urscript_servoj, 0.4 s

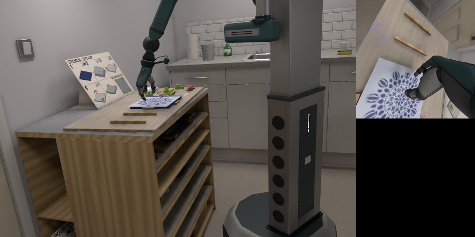R joints -54 61 89 12 -46, 398 445 929, 26 -38 -89, -5 91 -41, 27, tips 15 18 125, 15 78 125, 7 43 75. Torso joints 842. Base. Camera -869 1216 1227, 77 -57 -28, -61 -79 -9
servoj([-0.9470, 1.0721, 1.5607, 0.2027, -0.8052])
rq_move(182)
set_thumb([0.015, 0.018, 0.125])
set_index([0.015, 0.078, 0.125])
set_middle([0.007, 0.043, 0.075])
set_torso([0.842])
set_base([0.000, 0.000, 0.0000])

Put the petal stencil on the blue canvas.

servoj([-0.8074, 1.0730, 1.8802, -0.5163, -0.5501])
rq_move(159)
set_thumb([0.015, 0.012, 0.125])
set_index([0.015, 0.082, 0.126])
set_middle([0.007, 0.043, 0.074])
set_base([0.000, 0.000, 0.0002])
